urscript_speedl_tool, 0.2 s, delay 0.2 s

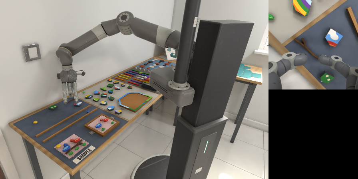R -386 561 991, 2 100 -5, 32 -6 -95, 23, tips 0 -25 158, 30 122 159, 0 22 161, -30 124 157. Base. Camera 1414, 2 45 89, 100 -4 0

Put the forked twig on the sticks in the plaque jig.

speedl(in_tool([-0.002, -0.005, 0.003, 0.00, 0.00, 0.00]), a=5)
rq_move(216)
set_thumb([0.000, 0.000, 0.000])
set_index([0.000, 0.000, 0.000])
set_middle([0.000, 0.000, 0.000])
set_ring([0.000, 0.000, 0.000])
set_base([0.000, 0.000, 0.00])
